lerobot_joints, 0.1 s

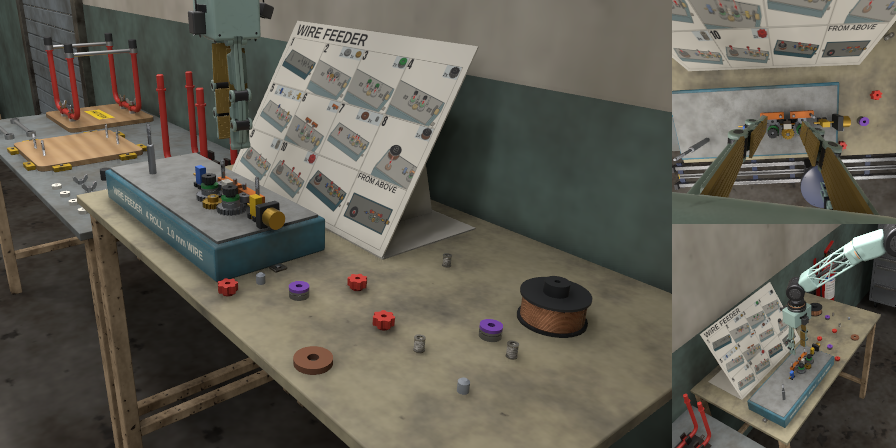R joints -24 46 81 0 53 -145, 857 361 1022, 1 0 -100, -19 -98 0, 67. Torso joints 157. Base. Camera 309 -643 1308, 57 73 -38, 79 -61 1
{"j1.pos": -23.7, "j2.pos": 45.8, "j3.pos": 81.2, "j4.pos": -0.2, "j5.pos": 52.6, "j6.pos": -145.2, "grip.pos": 38, "t1.pos": 157.4, "forward.pos": 0.0, "left.pos": 0.0, "turn_left.pos": 0.0}

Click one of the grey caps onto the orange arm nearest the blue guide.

{"j1.pos": -22.2, "j2.pos": 44.6, "j3.pos": 83.2, "j4.pos": 0.0, "j5.pos": 52.4, "j6.pos": -136.8, "grip.pos": 16, "t1.pos": 157.3, "forward.pos": 0.0, "left.pos": 0.0, "turn_left.pos": 0.0}
